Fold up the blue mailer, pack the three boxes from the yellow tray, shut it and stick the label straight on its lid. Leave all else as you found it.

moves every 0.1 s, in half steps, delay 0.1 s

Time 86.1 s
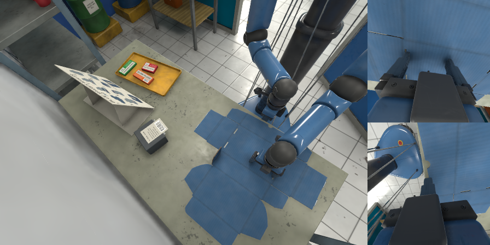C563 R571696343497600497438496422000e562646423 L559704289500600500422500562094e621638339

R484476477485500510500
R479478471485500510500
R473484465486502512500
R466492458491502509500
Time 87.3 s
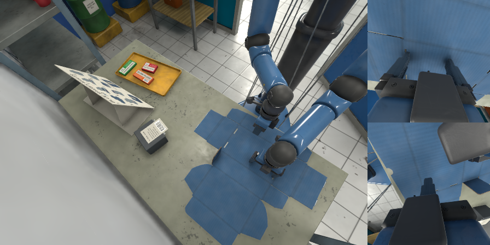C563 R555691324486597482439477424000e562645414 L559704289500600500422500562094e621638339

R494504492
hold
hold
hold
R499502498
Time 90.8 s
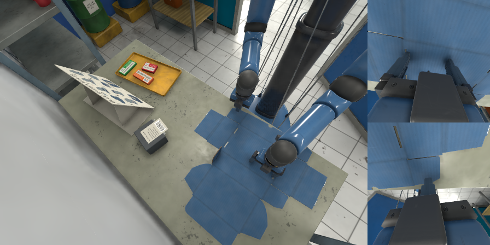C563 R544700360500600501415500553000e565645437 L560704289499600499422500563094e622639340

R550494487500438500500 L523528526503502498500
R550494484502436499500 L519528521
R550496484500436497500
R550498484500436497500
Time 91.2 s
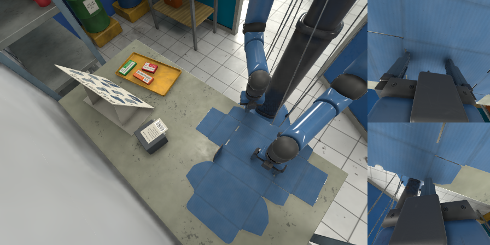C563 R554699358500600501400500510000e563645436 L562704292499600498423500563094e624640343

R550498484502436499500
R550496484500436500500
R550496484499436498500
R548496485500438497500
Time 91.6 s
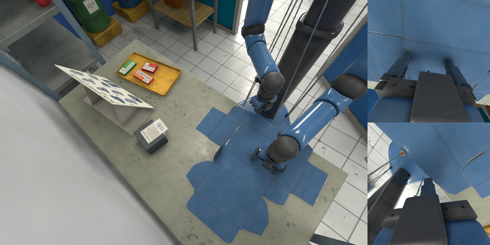C563 R566698355500600501408501461000e561646433 L562704292499600499423500564094e625640343

R546500485500442497500
R534516486502454499500
R521530488502470499500
R508534490499486498500
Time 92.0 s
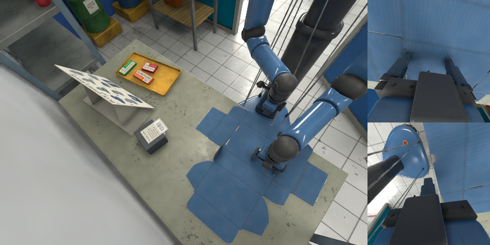C563 R575699352501600502433502426000e561646429 L562704292499600499423500564094e625640343

R500532493499496498500
R494524495500500500500
R493512490
R492506489
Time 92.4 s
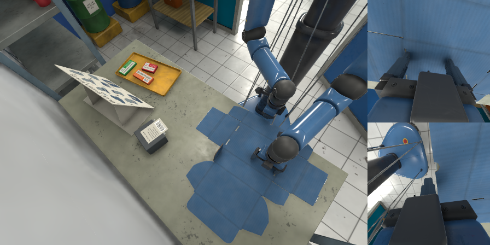C563 R576705350501600502438502422000e561646427 L562704292499600499423500564094e625640343

R491502487
hold
hold
R504500502 L518528515
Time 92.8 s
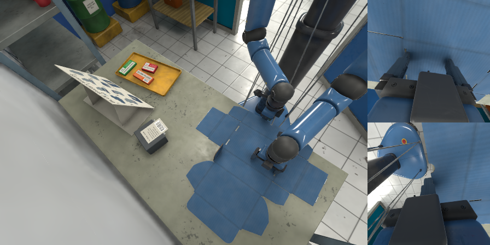C563 R575706349501600502438502422000e562646426 L562704292499600499423500564094e625640343

R507500507 L521528519
R502500503 L520528518
R498498497
R497486492
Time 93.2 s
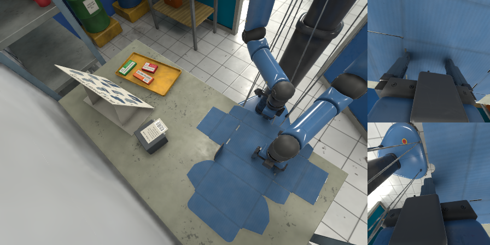C563 R575706350501600502438502422000e561646427 L563704293499600498423500564094e626641344

R497474492
R495466489497502502500
R491464487495502503500
R489464484490500507500
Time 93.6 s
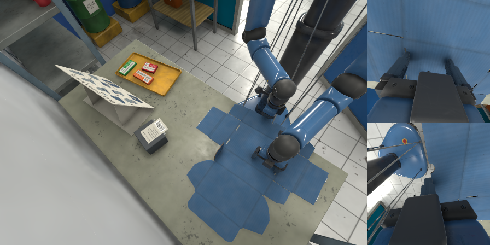C563 R575702349501600502437502422000e562646427 L563704293498600498423500563094e626641344

R486464480486500512500
R484466477483500514500
R482470474482500513500
R480474472484500511500
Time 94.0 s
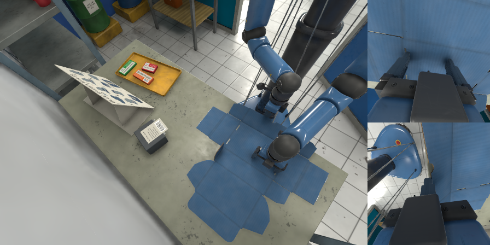C563 R572694346493600493438491422000e561646428 L563704293498600498423500563094e626641344

R478478469487500509500
R472486461492500506500
R466494455495500503500
R466500455497500502500
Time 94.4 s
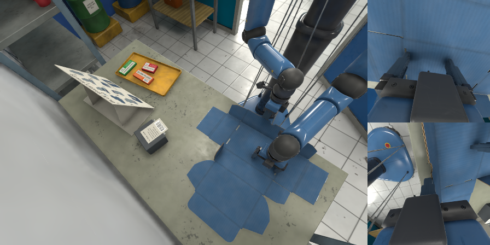C563 R568689341487598484439480424000e561646426 L563704293498600498423500563094e626641344

R470504460497500502500
R473506465
R474512467498500504500
R475516468501502502500
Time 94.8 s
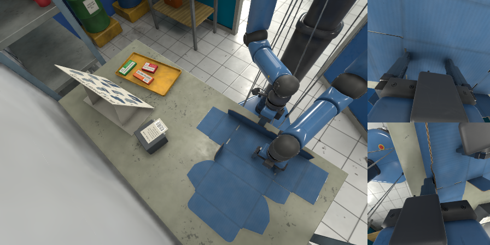C563 R562689333486597483439478424000e562646421 L563704293498600498423500563094e626641344

R482518474
R489512484502500499500
R495506493
hold
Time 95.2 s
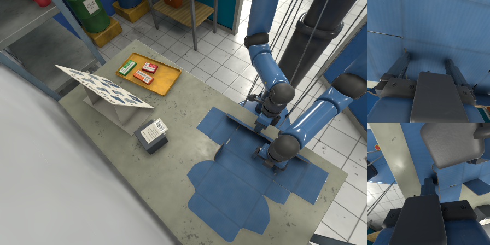C563 R558692328486598483439478424000e562645416 L563704293499600498423500563094e626641344

hold
hold
R499502498
R500496510
R500488527500502500500
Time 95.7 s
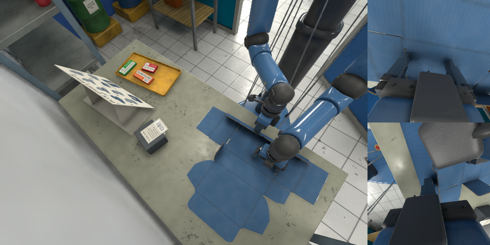C563 R558692328486598483439478424000e562645416 L563704293499600498423500563094e626641344

R498480553500514497500
R498476574500530493500
R498486580498554490500
R494498575497574485500
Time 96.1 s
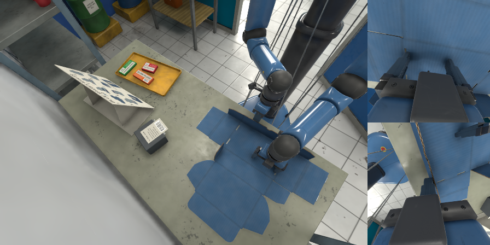C563 R558688341487598485426480435000e562646426 L563704293499600498423500563094e626641344

R491508567498582484500
R488514562501584484500
R479522554504584485500
R469528543504582485500
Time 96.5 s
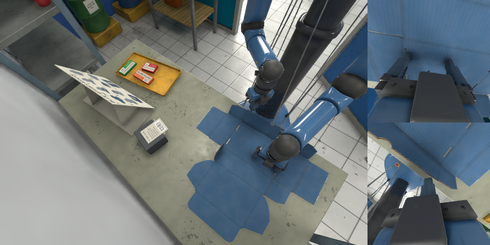C563 R555690356491599491401490491000e562645439 L563704294499600499423500563094e626641344

R462534536505580487500
R461536532506576488500
R468530525506562491500
R477520516505544494500
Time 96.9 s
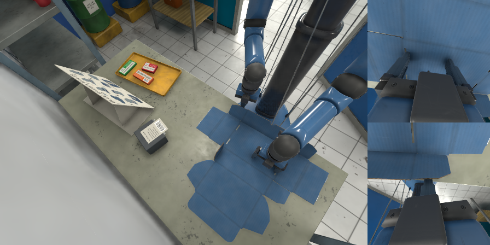C563 R548697364498600498412499548000e565644443 L563704294499600499423500563094e626641344

R487512509505526497500
R495506503502512499500
R497502500
hold
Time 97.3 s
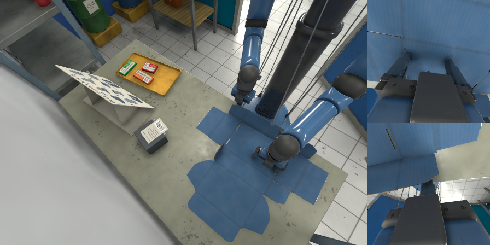C563 R545699367501600500422500563000e566644443 L563704294499600499423500563094e626641344

hold
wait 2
R502500499
R503500500
hold
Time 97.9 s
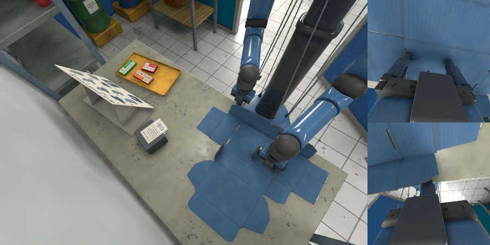C563 R545699367500600500422500563000e566644443 L563704294499600499423500563094e626641344

hold
hold
R491500487 L510528508
R480500475 L506528505
R467502457
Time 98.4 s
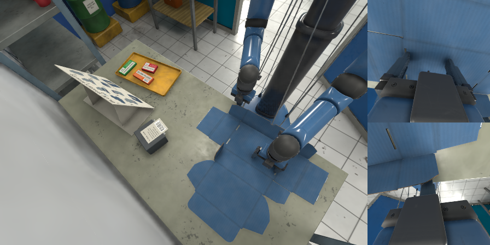C563 R545699366500600500422500563000e566644442 L563704294499600499423500563094e626641344

R458504444
R454502437
R458498437
R477490436
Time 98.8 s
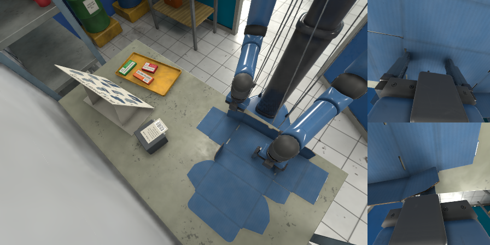C563 R537699355500600500422500563000e563646430 L563704294499600499423500563094e625641343

R496484435
R517484434
R534488437
R549498448
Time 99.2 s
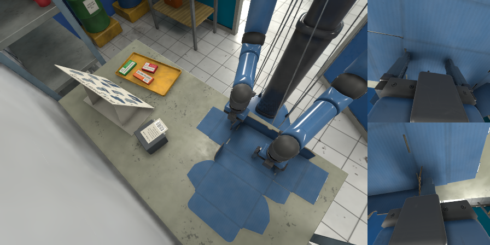C563 R535697342500600500422500563000e559645417 L563704294499600499423500563094e625641343

R557506463 L505528504
R558512479
R553516492
R543518502
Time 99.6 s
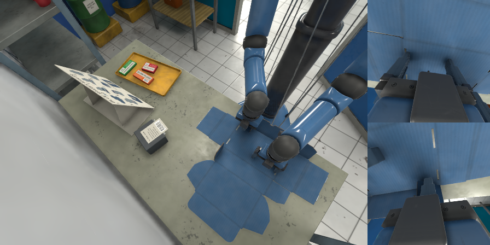C563 R547697334500600500422500563000e559645412 L563704294499600499423500563094e625641343

R529514504
R513508501
hold
hold
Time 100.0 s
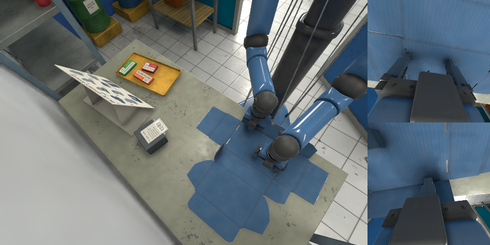C563 R554699335500600500422500563000e561645413 L563704294499600499423500563094e625641343

hold
hold
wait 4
R498504497
hold
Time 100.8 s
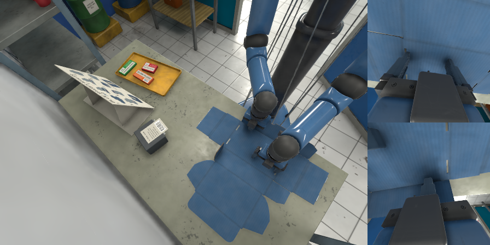C563 R554700335500600500422500563000e561645413 L563704294499600499423500563094e625641343

R498502497
hold
hold
R487492492
R471484486500500500540
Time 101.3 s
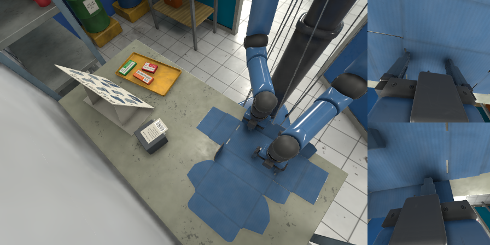C563 R554700335500600500422500563000e561645413 L563704294499600499423500563094e625641343

R448480478493500505540
R428482470488500511540
R421494468480500517540
R425506470473500521540
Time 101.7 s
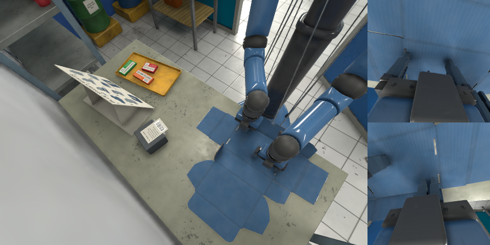C563 R542695330495600493422500563019e559645411 L563704294499600499423500563094e625641343

R447506484471500525540
R472500495471500525540
R493500507473500521539
R503500515480500517500
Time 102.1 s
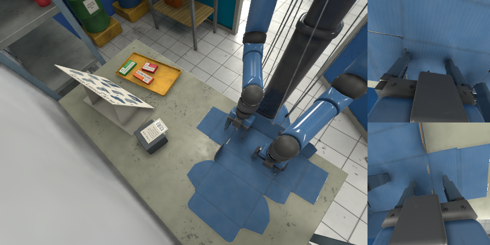C563 R532696328478593472422500563077e560646420 L563704294499600499423500563094e625641343

R512500521490500510500
R516502523
R518506522
R515508518500500500500
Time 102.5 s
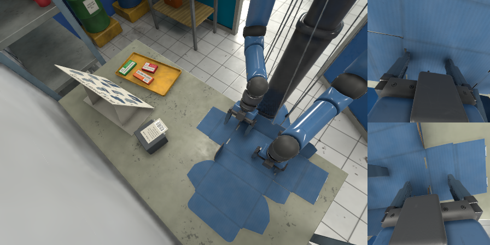C563 R535695333472590466422500563094e562646431 L563704294499600499423500563094e625641343

R507514507
R498522497
R489520484
R483514475
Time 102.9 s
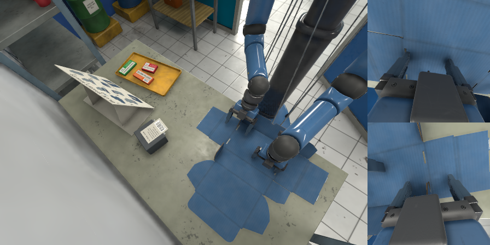C563 R537698335472590465422500563094e563646434 L563704294499600499423500563094e625641343

R479514473
R477516474
R478518476
R481520477
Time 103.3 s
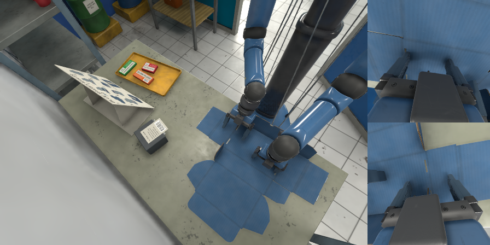C563 R533700329472590466422500563094e562646428 L563704294499600499423500563094e625640343

R483520480
R488522486
R493524493
R497526500
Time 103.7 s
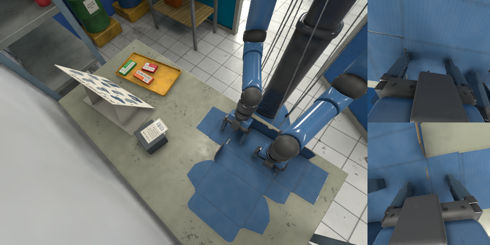C563 R530702325473590466422500563094e561646423 L563704294499600499423500563094e625641343

R501528504
R501532504
L505528504
hold
R499532506
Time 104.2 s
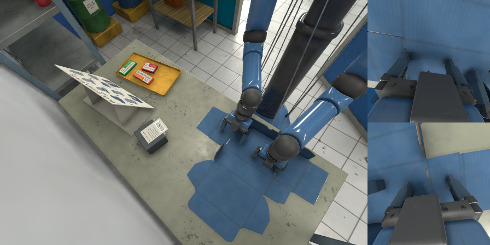C563 R530702325473590466422500563094e561646422 L563704294499600499423500563094e625640343

hold
L505526504502500499460
L505512504502500499460
L510498503502500499460
L520490501
L531484493502500499460
